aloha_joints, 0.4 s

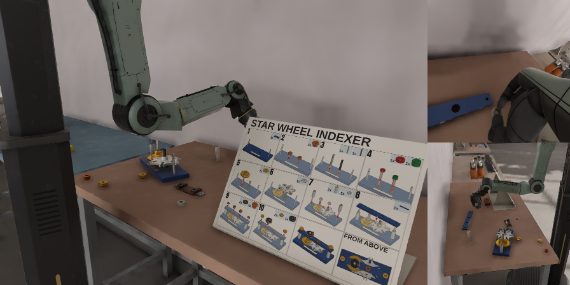R joints -13 0 99 -32 -79 60, 551 9 71, 1 -1 -100, 69 -72 1, 7, tips 22 37 129, 24 71 131, 8 54 75, -14 51 67. Torso joints 825. Base. Camera -132 -821 442, 48 84 -27, 87 -50 -1
[-0.227, -0.005, 1.734, -0.561, -1.382, 1.040, 0.06, 0.022, 0.037, 0.129, 0.024, 0.071, 0.131, 0.008, 0.054, 0.075, -0.014, 0.051, 0.067, 0.825, 0.000, 0.000, 0.000]

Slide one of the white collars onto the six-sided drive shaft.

[-0.448, -0.103, 1.888, -0.563, -1.470, 1.056, 0.00, 0.022, 0.044, 0.126, 0.025, 0.064, 0.128, 0.008, 0.054, 0.075, -0.014, 0.051, 0.067, 0.825, 0.000, 0.000, 0.000]
